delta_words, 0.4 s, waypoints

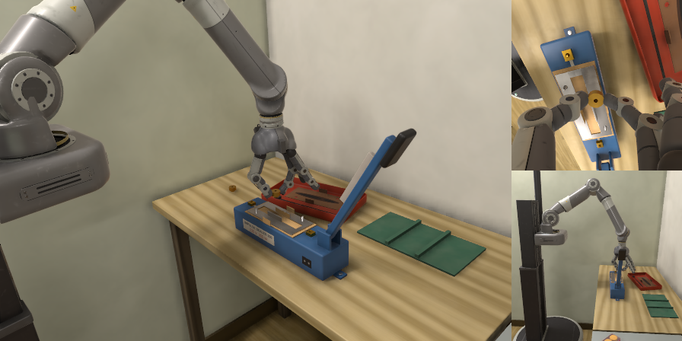R 19 461 993, 0 100 0, 93 0 36, 20, tips 0 -24 175, 30 99 175, 0 19 177, -30 103 173. Base. Camera 593, -3 38 93, 100 8 0

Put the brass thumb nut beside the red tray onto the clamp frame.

R left 25 up 1 near 11 ccw 17 close 14t500511496i500500500m500484494r500506496 B500500500
